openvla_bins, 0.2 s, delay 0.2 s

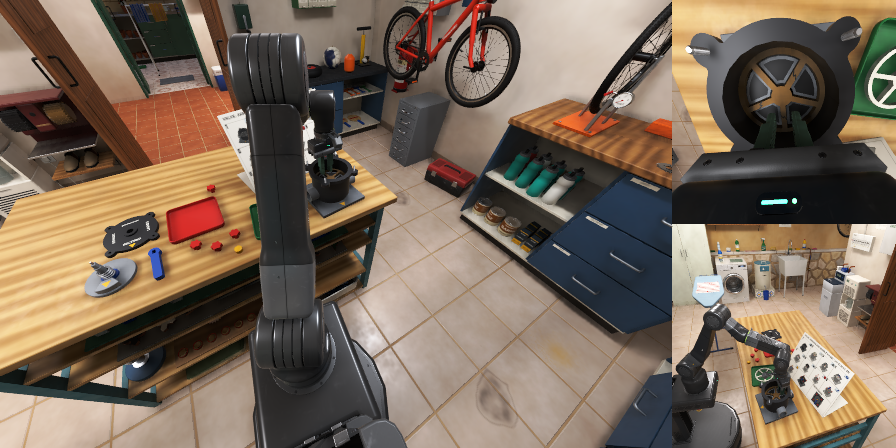R -37 -203 830, 0 67 74, -82 42 -38, 22. Base. Camera 586, 0 -67 -74

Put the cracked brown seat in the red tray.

128 129 128 128 128 128 52 128 128 128
